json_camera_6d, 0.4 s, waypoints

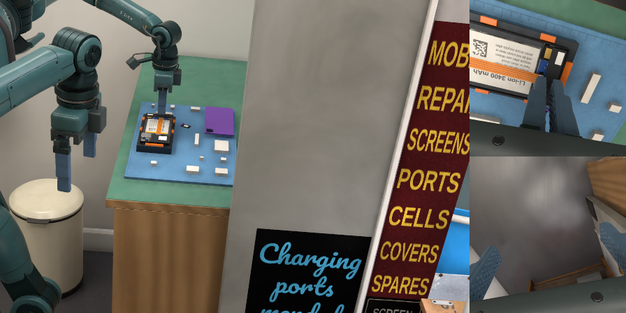R -265 17 1192, -10 87 48, 16 -47 87, 110. L -195 -127 1887, -11 87 48, -6 -49 87, 6. Base. Camera 880, 10 -87 -48
{"right": {"position": [-0.265, 0.017, 1.192], "rotation": [-0.982, -0.166, 0.091, 0.160, -0.466, 0.870], "gripper": 0.110}, "left": {"position": [-0.195, -0.127, 1.887], "rotation": [-0.992, -0.065, -0.105, -0.060, -0.491, 0.869], "gripper": 0.006}, "base": [0.000, 0.000, 0.000]}

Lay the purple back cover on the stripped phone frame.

{"right": {"position": [-0.265, 0.017, 1.191], "rotation": [-0.982, -0.166, 0.091, 0.160, -0.466, 0.870], "gripper": 0.110}, "left": {"position": [-0.129, -0.140, 1.901], "rotation": [-0.770, 0.236, -0.592, -0.629, -0.433, 0.645], "gripper": 0.048}, "base": [0.000, 0.000, 0.000]}
